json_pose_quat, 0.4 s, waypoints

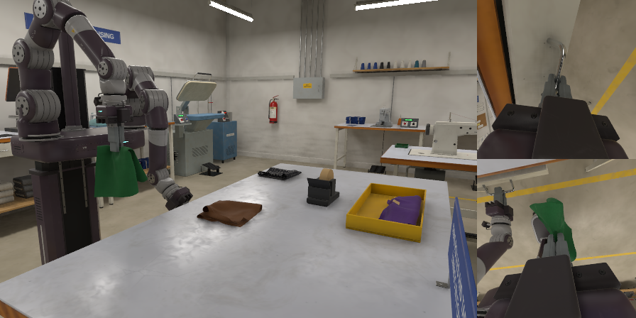R 382 -142 1046, -1 0 -100, 6 -100 0, 6. L 482 92 757, 76 2 -64, -64 -1 -76, 10. Base. Camera 1203 -777 1195, -52 83 -19, 85 53 0
{"right": {"position": [0.382, -0.142, 1.046], "rotation": [0.001, 1.000, 0.028, -0.006], "gripper": 0.006}, "left": {"position": [0.482, 0.092, 0.757], "rotation": [0.304, -0.649, 0.633, -0.293], "gripper": 0.010}, "base": [0.000, 0.000, 0.000]}

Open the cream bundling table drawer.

{"right": {"position": [0.381, -0.142, 1.046], "rotation": [0.001, 1.000, 0.029, -0.005], "gripper": 0.005}, "left": {"position": [0.357, 0.089, 0.757], "rotation": [0.195, -0.689, 0.673, -0.186], "gripper": 0.000}}
